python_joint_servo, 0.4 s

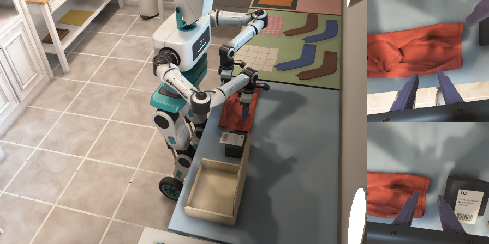R joints 85 33 -89 102 -93 90 62, 436 -123 131, -4 -1 -100, 13 -99 0, 46. L joints 95 12 -97 121 -92 83 -61, 297 -2 148, 5 0 -100, 19 -98 1, 47. Torso joints 376. Base. Camera 853 -1480 1452, -36 62 -69, 89 44 -7
right.servo_j([1.480, 0.576, -1.554, 1.777, -1.617, 1.576, 1.074])
right.gripper.move(0.046)
left.servo_j([1.659, 0.213, -1.691, 2.103, -1.598, 1.457, -1.059])
left.gripper.move(0.047)
torso.move(0.376)
base.move(0.000, 0.000, 0.000)

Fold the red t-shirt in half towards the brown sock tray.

right.servo_j([1.481, 0.481, -1.554, 1.705, -1.616, 1.583, 1.036])
left.servo_j([1.659, 0.221, -1.691, 2.110, -1.598, 1.456, -1.056])
base.move(0.000, 0.000, -0.054)
